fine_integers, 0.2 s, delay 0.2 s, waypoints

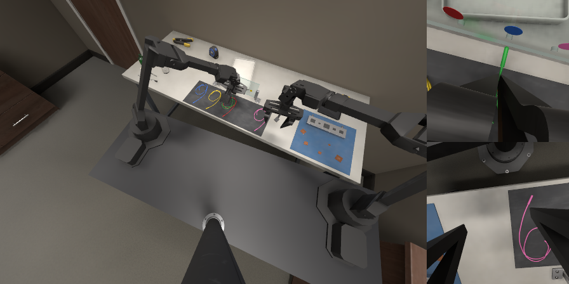R 286 -101 122, -5 -2 -100, -2 100 -2, 66. L 477 151 36, 40 -2 -92, -10 -99 -2, 1. Camera -151 23 682, 39 16 -91, 38 -92 0
28590,-10097,12177,266,-30873,273,6600,47652,15134,3553,-30688,1631,-6422,79

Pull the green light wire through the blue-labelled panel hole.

28591,-10085,12156,305,-30870,310,6600,47778,15170,3328,-30688,1631,-6422,0
